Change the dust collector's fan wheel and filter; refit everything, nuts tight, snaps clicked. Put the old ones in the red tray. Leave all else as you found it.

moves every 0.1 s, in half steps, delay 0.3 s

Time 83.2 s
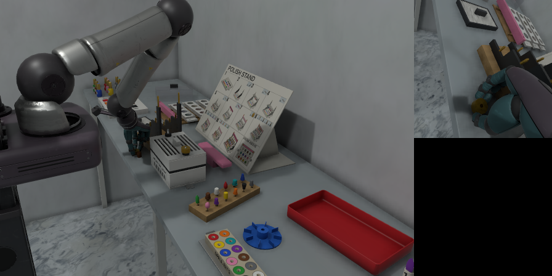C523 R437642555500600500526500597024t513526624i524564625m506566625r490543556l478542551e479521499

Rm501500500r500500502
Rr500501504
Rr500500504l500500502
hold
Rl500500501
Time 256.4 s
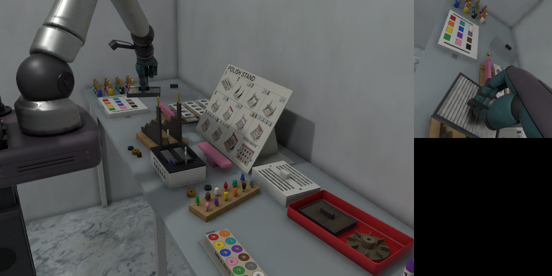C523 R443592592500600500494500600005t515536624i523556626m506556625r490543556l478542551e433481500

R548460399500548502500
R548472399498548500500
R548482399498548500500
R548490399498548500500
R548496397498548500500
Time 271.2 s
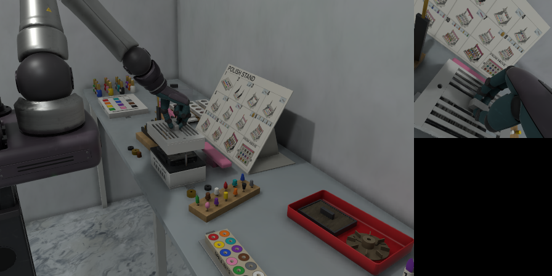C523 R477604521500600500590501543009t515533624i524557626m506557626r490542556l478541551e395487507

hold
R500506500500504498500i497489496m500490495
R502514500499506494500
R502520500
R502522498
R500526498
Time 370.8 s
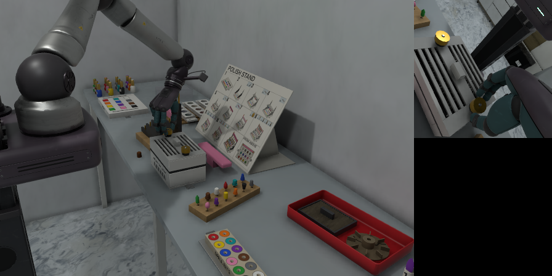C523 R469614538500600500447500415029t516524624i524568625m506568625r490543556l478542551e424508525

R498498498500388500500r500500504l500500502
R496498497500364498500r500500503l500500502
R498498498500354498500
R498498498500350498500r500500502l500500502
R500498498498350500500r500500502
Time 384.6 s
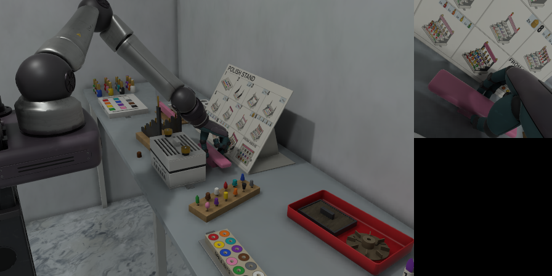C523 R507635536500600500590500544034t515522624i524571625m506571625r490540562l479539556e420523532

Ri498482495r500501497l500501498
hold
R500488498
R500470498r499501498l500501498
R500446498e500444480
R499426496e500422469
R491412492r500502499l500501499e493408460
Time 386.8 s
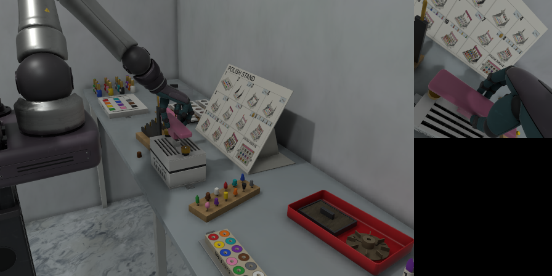C523 R477603521501600500590499543034t515522624i524570625m506570625r490543556l478542550e393487506

R500506498
R503514496500498500500
R503522496
R503524496
R500524498
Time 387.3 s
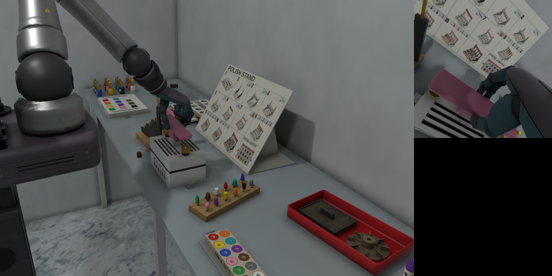C523 R477603521500600500590500543034t515522624i524570625m506570625r490543556l478542550e393487507

R498522498
R498516498e486532522
Re490522512
hold
hold
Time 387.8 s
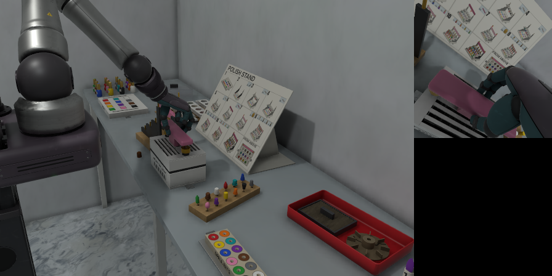C523 R477608521500600500590500544034t515522624i524570625m506570625r490543556l478542550e393494513

hold
R500506498
R500512498
R500518498
R498524498
R498530498
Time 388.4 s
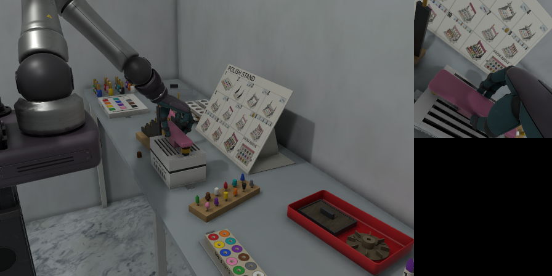C523 R477609521500600500590500544034t515522624i524570625m506570625r490543556l478542550e391497515

R498534498
R498534498
hold
hold
hold
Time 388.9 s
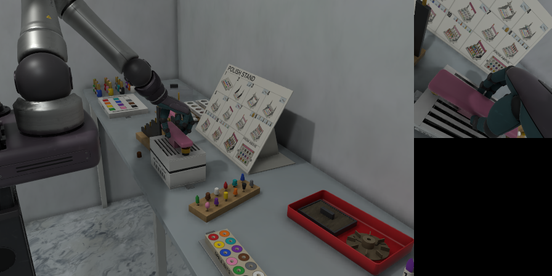C523 R477610521501600501590499543033t515521624i524570625m506570625r490543556l478542550e391499517

R499520496
R499510496
R499502496
R499494496
R499492496
R499494496
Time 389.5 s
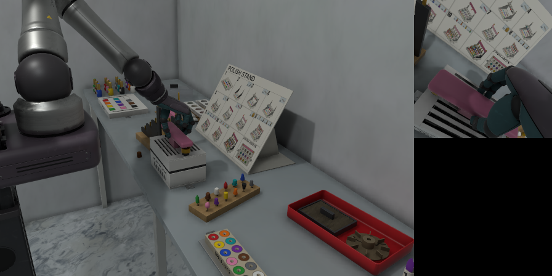C523 R478610521501600501590499544033t515521624i524570625m506569625r490543556l478542550e392498516

hold
hold
Rt502529491i498486496m500486495
Rt501510498i499495499m500495498
Rt500499500i500501500m500501500
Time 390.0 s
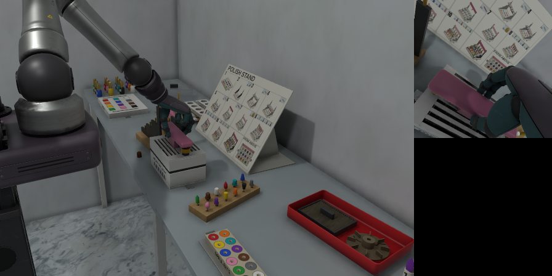C523 R477610521501600500590500544034t515521625i524570625m506570625r490543556l478542550e392497515

Rt500497500i500503500m500503500
Rt500495500i500505500m500505500
Rt500489500i500512500m500512500r500498504l500498504
Rt500492500i500509500m500509500r500499504l500499503
Rt500496500i500505500m500505500r500498507l501498506
Rt500501500l500499502
Ri500499500r500500504l501498503
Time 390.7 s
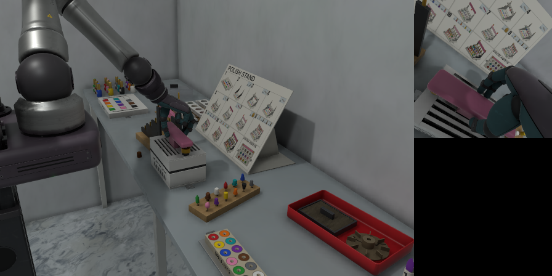C523 R477609521501600500590500544046t515515625i524577625m506576626r490542556l478542551e392496515

Rr500500502l501499503
Rr500500502
hold
Rr500500502l500500501
hold
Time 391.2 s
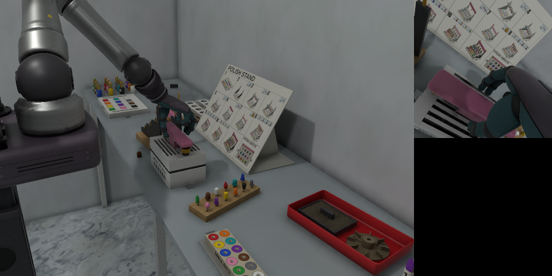C523 R477609521500600500590500544055t515512625i524581625m506582626r490541564l479539557e392496515

hold
R498480498t500497500i500503500m500503500
R498460498
R498438498e512418425
R497426495
R493418495
R489418492
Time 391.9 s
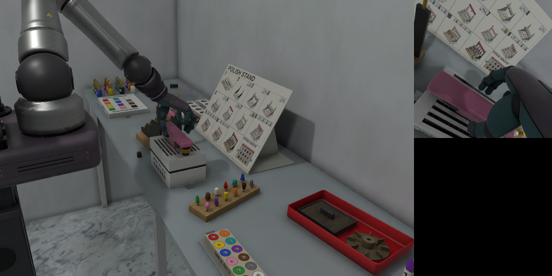C523 R477607521500600500590500544058t515510625i524583625m506584626r490541566l479539559e392493512

R487426491
R489440492
R493460495
hold
hold
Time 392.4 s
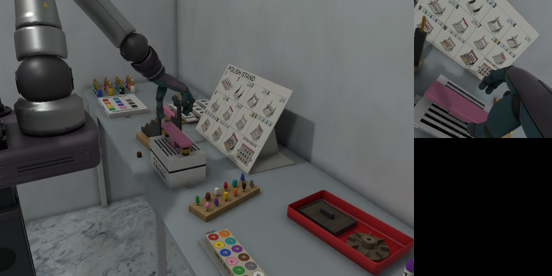C523 R476592520500600500590500544060t515509625i524584625m506584626r490541566l479539559e401471485

hold
hold
hold
hold
hold
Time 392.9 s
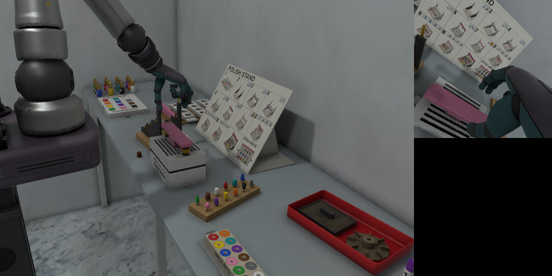C523 R475587520501600500590500544060t515509625i524584625m506584626r490541566l479539559e408465472

hold
hold
hold
hold
hold
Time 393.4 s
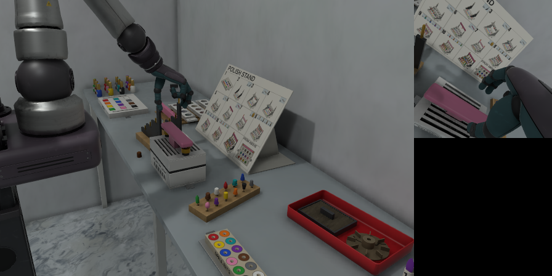C523 R475587520500600500590500544060t515509625i524584625m506584626r490541566l479539559e408465472

hold
hold
hold
hold
hold
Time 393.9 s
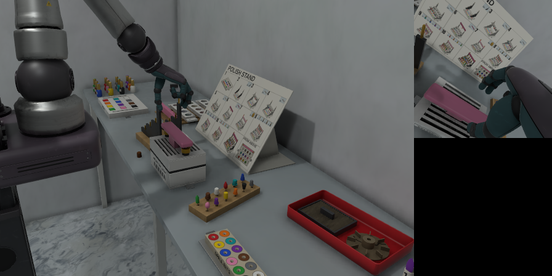C523 R475587520500600500590500544060t515509625i524584625m506584626r490541566l479539559e408465472

done
